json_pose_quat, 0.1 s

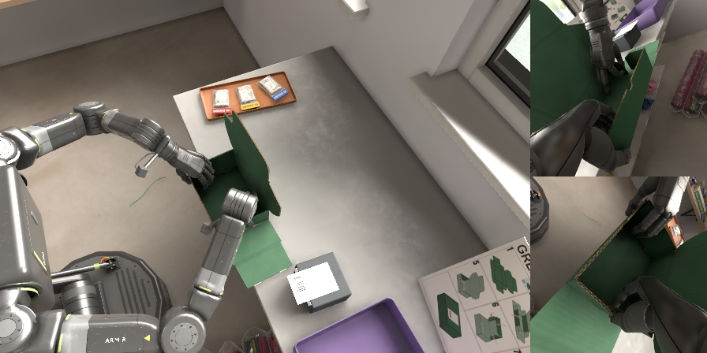R 631 -103 791, 28 -33 -90, 1 94 -34, 40, tips 20 44 124, 22 57 122, -1 141 112, -16 133 108, -28 100 105. L 525 87 788, 6 -5 -100, -76 64 -8, 38, tips 14 -20 125, 21 -73 126, 4 -73 125, -13 -74 122, -28 -76 110. Base. Camera 480 -507 1817, 21 45 -87, 92 -40 1
{"right": {"position": [0.631, -0.103, 0.791], "rotation": [0.141, -0.018, 0.975, -0.170], "gripper": 0.040, "thumb": [0.020, 0.044, 0.124], "index": [0.022, 0.057, 0.122], "middle": [-0.001, 0.141, 0.112], "ring": [-0.016, 0.133, 0.108], "little": [-0.028, 0.100, 0.105]}, "left": {"position": [0.525, 0.087, 0.788], "rotation": [0.016, -0.422, 0.906, -0.034], "gripper": 0.038, "thumb": [0.014, -0.020, 0.125], "index": [0.021, -0.073, 0.126], "middle": [0.004, -0.073, 0.125], "ring": [-0.013, -0.074, 0.122], "little": [-0.028, -0.076, 0.110]}, "base": [0.000, 0.000, 0.000]}

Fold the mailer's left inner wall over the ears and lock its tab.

{"right": {"position": [0.631, -0.107, 0.781], "rotation": [0.135, -0.022, 0.972, -0.192], "gripper": 0.024, "thumb": [0.020, 0.065, 0.114], "index": [0.021, 0.045, 0.117], "middle": [0.004, 0.134, 0.118], "ring": [-0.015, 0.134, 0.108]}, "left": {"position": [0.528, 0.089, 0.792], "rotation": [0.016, -0.442, 0.896, -0.034], "gripper": 0.035, "thumb": [0.012, -0.023, 0.124], "little": [-0.029, -0.074, 0.110]}}
